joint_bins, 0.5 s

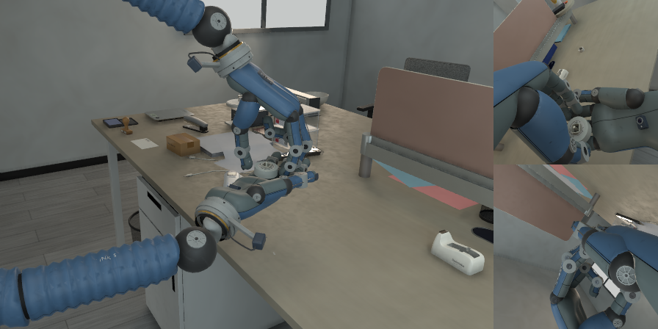R joints 54 -15 141 43 144 38 -112, 835 332 349, 17 49 86, 25 82 -51, 45, tips 92 165 119, 47 229 154, 8 244 162, -31 231 155. L joints 139 -16 -27 88 -124 31 137, 808 348 267, -6 6 -100, -100 -6 5, 61, tips 27 -31 198, 41 -118 200, 11 -119 199, -18 -64 107. Torso joints 179. Camera 968 -557 625, -21 91 -37, 97 23 2

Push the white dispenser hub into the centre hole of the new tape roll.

128 128 128 128 128 128 128 74 128 128 128 127 128 128 128 128 128 128 128 128 128 128 128 128 128 128 128 73 128 126 128 128 133 128 128 134 128 128 128 128 128
